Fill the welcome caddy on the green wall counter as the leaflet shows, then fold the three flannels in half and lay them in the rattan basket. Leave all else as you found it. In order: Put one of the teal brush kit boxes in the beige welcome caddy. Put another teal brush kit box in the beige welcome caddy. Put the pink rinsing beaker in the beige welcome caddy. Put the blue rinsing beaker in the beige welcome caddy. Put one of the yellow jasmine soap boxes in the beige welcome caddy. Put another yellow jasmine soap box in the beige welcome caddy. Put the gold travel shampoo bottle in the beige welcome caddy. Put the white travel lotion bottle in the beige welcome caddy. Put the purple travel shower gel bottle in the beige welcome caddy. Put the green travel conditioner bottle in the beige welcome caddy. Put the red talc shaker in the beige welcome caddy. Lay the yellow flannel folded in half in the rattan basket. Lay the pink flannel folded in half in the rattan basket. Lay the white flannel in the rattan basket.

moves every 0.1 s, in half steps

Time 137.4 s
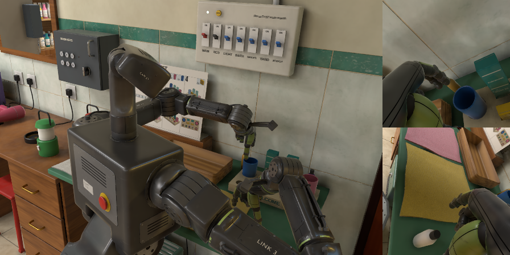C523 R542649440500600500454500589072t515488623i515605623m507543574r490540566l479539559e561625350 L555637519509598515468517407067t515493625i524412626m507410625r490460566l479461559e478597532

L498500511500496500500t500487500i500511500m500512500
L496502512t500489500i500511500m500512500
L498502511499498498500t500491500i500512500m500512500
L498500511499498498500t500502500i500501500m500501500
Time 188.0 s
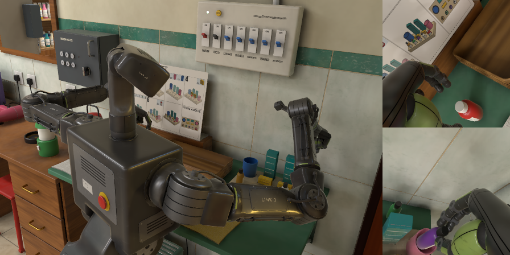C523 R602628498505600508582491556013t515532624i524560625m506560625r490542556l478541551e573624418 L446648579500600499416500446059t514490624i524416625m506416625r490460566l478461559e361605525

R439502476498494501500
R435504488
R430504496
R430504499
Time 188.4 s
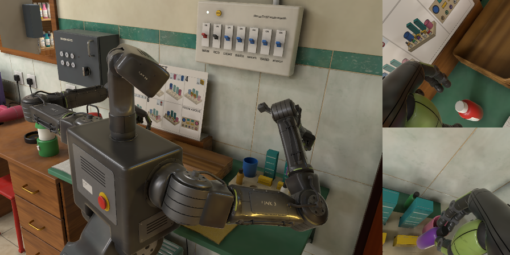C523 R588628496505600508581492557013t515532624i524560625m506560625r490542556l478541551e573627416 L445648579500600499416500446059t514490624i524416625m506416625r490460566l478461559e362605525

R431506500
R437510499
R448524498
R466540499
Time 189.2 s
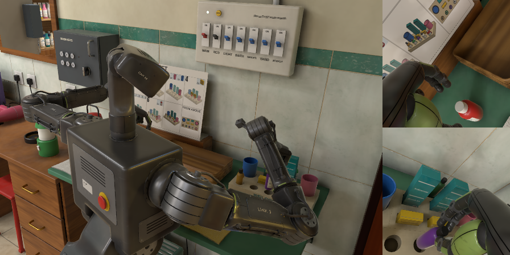C523 R573644497504600508581492557013t515532624i524560625m506560625r490542556l478541551e569637416 L446648579500600499416500446059t514490624i524416625m506416625r490460566l478461559e362605525

R498512497
hold
hold
R501500497
R501502497499500498500
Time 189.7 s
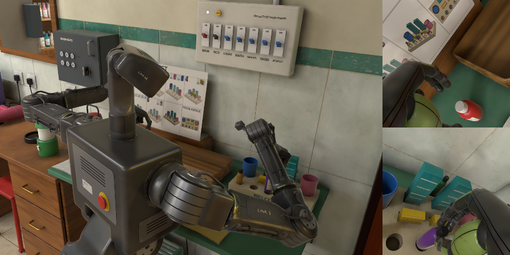C523 R573645497504600508581492557013t515532624i524560625m506560625r490542556l478541551e568639415 L445648579500600499416500446059t514490624i524416625m506416625r490460566l478461559e362605525

R501504497498500497500
R501504497
Rt503514496r500501500
R499500496
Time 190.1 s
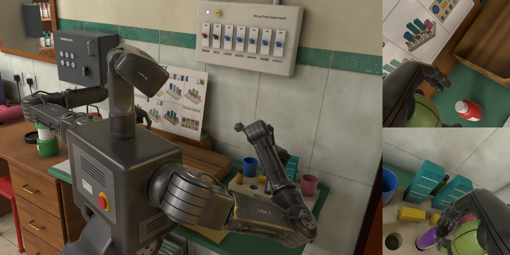C523 R573646497506600507581492558013t515532624i524560625m506560625r490542556l478541551e568639415 L445648579500600499416500446059t514490624i524416625m506416625r490460566l478461559e362605525

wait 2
R501498497
R501500497
R499500496
R499504496
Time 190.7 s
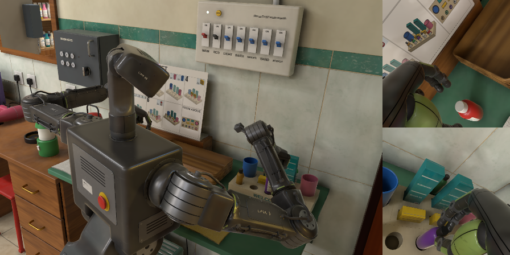C523 R573647497506600507581492558013t515532624i524560625m506559625r490543556l478541551e568639415 L445648579500600499416500446059t514490624i524416625m506416625r490460566l478461559e362605525

R499506496
R501506497
R501506497
R501508497
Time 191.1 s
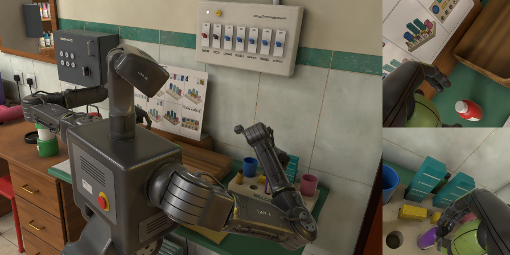C523 R573649497505600507581492558013t515532624i524560625m506559625r490543556l478541551e568640414 L445648579500600499416500446059t514490624i524416625m506416625r490460566l478461559e362605525

R501508497e501498494
R501506497
R501504497
R499508498
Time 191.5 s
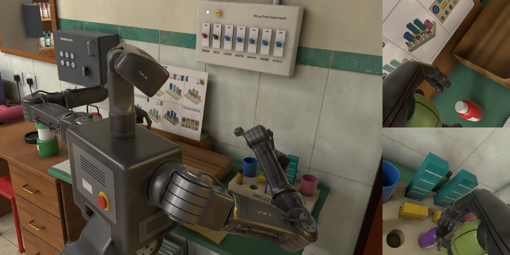C523 R573651497506600507581492558013t515532624i524560625m506559625r490543556l478541551e568640413 L446648579500600499416500446059t514490624i524416625m506416625r490460566l478461559e362604525

R499508498
R498506497
R499506496
R501508497
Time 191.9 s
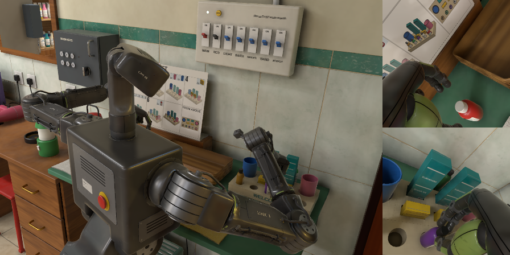C523 R573652497506600507581492558013t515532624i524560625m506559625r490543556l478541551e568641413 L445648579500600499416500446059t514490624i524416625m506416625r490460566l478461559e362604525

R501508497
R499506498
R499508498
R501498497
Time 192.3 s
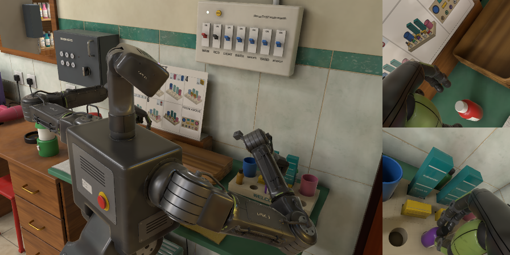C523 R573654497506600507581491557013t515532624i524560625m506559625r490543556l478541551e567642412 L445648579500600500416500446059t514490624i524416625m506416625r490460566l478461559e362604525

hold
hold
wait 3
Rt501510497i499493498m500495498
Rt500504499i500498499m500498499
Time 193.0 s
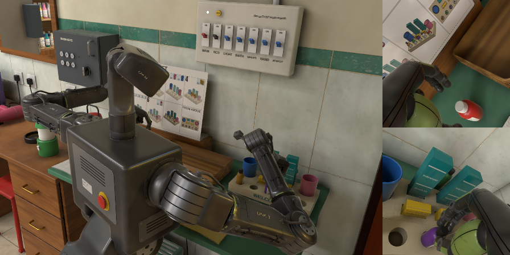C523 R573653497506600507581492558013t515532624i524560626m506559625r490543556l478541551e567642412 L445648579500600499416500446059t514490624i524416625m506416625r490460566l478461559e362604525

Rt500499500i500501500m500501500
Rt500497500i500503500m500503500
Rt500495500i500505500m500506500
Rt500492500i500509500m500509500r500499502l500499504
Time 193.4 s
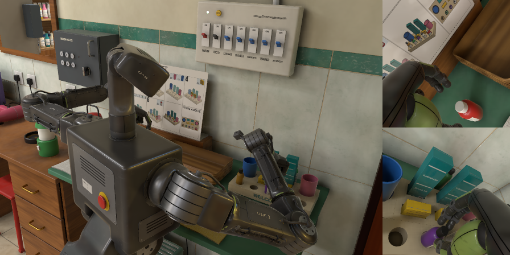C523 R573653497505600507581492558022t515528624i524564626m506564625r490543556l478541551e567642412 L446648579500600499416500446059t514490624i524416625m506416625r490460566l478461559e362604525

Rt500495500i500506500m500507500r500498506l500499503
Rt500498500r500499504l501498505
R499496498m500501500l500500503
R498482497r500500502l500500503
